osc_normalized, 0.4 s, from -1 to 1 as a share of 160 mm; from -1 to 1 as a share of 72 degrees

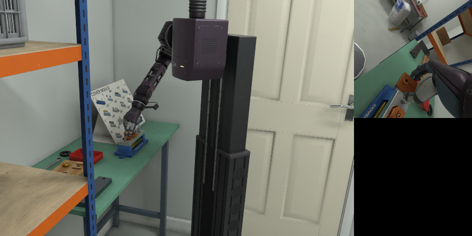R 203 -290 125, 17 -17 -97, 68 73 -1, 33, tips 12 17 104, 20 62 105, 5 62 106, -8 36 47, -18 35 43. Base. Camera 741 1111 663, -47 -83 -30, -88 48 4

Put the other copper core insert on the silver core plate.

[-0.084, -0.136, 0.015, 0.024, -0.015, -0.215, 0.54, 0.000, 0.000, 0.000, 0.000, 0.000, 0.000, 0.000, 0.000, 0.000, 0.000, 0.000, 0.000, 0.000, 0.000, 0.000, 0.000, 0.000, 0.000]
